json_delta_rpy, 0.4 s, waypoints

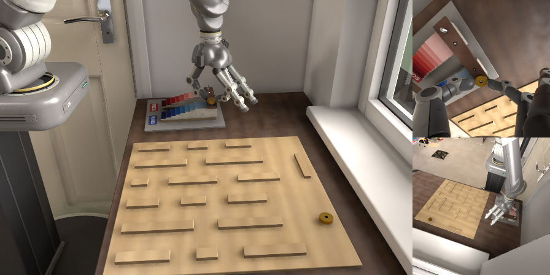R 514 171 74, 1 -1 -100, 87 -48 1, 25, tips 0 -26 158, 30 122 160, 0 23 160, -30 122 159. Camera 549 -877 548, -5 86 -50, 100 4 -2

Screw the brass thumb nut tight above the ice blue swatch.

{"arm": {"position": {"x": 0.3, "y": -0.1, "z": 0.0}, "rotation": {"roll": 0.2, "pitch": 0.3, "yaw": 48.6}, "grip": 0.16, "thumb": {"thumb_x": 0.0, "thumb_y": 1.0, "thumb_z": 0.0}, "index": {"index_x": 0.0, "index_y": 3.2, "index_z": -2.2}, "middle": {"middle_x": 0.0, "middle_y": -0.3, "middle_z": -0.1}, "ring": {"ring_x": 0.0, "ring_y": 2.5, "ring_z": -2.2}}}
